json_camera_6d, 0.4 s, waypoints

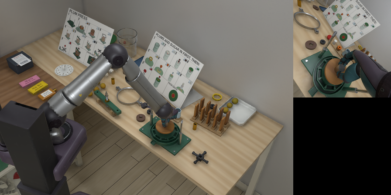R 97 126 1744, -1 72 69, 35 -64 68, 20, tips 16 28 124, 24 64 126, 6 63 125, -10 43 56, -22 42 51. Base. Camera 1391, 1 -73 -68
{"arm": {"position": [0.097, 0.126, 1.744], "rotation": [-0.937, -0.250, 0.245, 0.350, -0.644, 0.680], "gripper": 0.020, "thumb": [0.016, 0.028, 0.124], "index": [0.024, 0.064, 0.126], "middle": [0.006, 0.063, 0.125], "ring": [-0.010, 0.043, 0.056], "little": [-0.022, 0.042, 0.051]}, "base": [0.000, 0.000, 0.000]}

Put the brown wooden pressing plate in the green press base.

{"arm": {"position": [0.098, 0.146, 1.764], "rotation": [-0.936, -0.252, 0.244, 0.350, -0.648, 0.676], "gripper": 0.005, "thumb": [0.018, 0.049, 0.118], "index": [0.022, 0.052, 0.122], "middle": [0.006, 0.054, 0.121], "ring": [-0.011, 0.042, 0.056], "little": [-0.022, 0.042, 0.051]}, "base": [0.000, 0.000, 0.000]}
